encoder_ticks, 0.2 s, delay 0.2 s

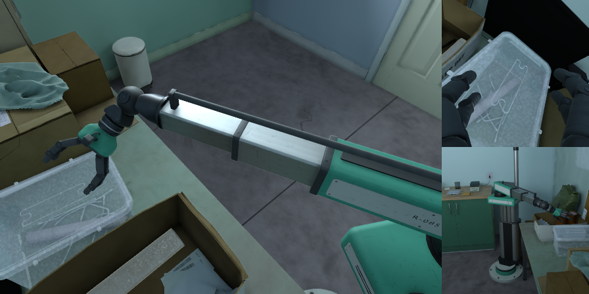R joints -54 164 170 54 -67 -21, 434 844 307, -38 75 -54, 57 65 50, 110, tips 19 -63 146, 18 63 147, -18 63 147, -18 -63 147. Torso joints 935. Camera -62 550 931, 62 -13 -77, -20 -98 0
1432,164,170,2664,1281,1807,110,19,-63,146,18,63,147,-18,63,147,-18,-63,147,935

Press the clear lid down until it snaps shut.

1386,187,193,2521,1284,2141,110,19,-63,147,18,63,147,-18,63,147,-18,-63,146,935
